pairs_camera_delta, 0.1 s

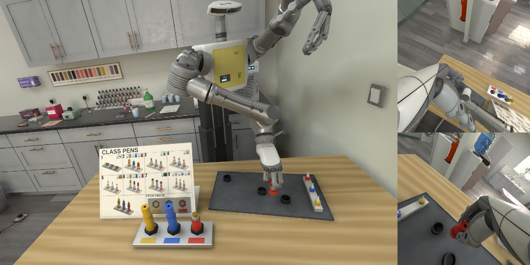R 274 185 732, 12 91 40, -5 41 -91, 19, tips 16 32 134, 26 68 135, 7 67 135, -11 47 60. L 249 -266 541, -58 69 44, -59 -72 36, 104, tips 9 10 133, 25 -112 135, 6 -113 135, -11 -113 131. Base. Camera 593, -12 -91 -40

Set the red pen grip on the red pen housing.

R: position x=-50 y=+3 z=-18 rotation rx=+0.1 ry=-0.2 rz=+0.0 grip=-15 thumb thumb_x=+2 thumb_y=+20 thumb_z=-6 index index_x=-2 index_y=-9 index_z=-3 middle middle_x=+0 middle_y=-11 middle_z=-5 ring ring_x=+0 ring_y=-1 ring_z=+0 | L: position x=+1 y=+0 z=+0 | base forward=+0 left=+0 turn_left=+0.0
